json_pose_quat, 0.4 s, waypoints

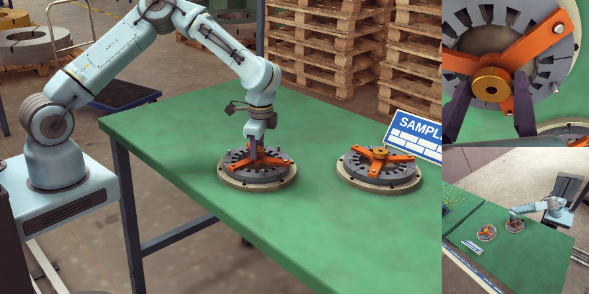R 471 -362 68, 1 0 -100, 89 45 1, 49. Base. Camera -343 -1116 636, 59 66 -46, 74 -68 -2
{"arm": {"position": [0.471, -0.362, 0.068], "rotation": [0.002, 0.526, 0.850, 0.003], "gripper": 0.049}, "base": [0.000, 0.000, 0.000]}

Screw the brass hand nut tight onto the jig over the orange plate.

{"arm": {"position": [0.455, -0.350, 0.068], "rotation": [0.001, 0.104, 0.995, 0.003]}}
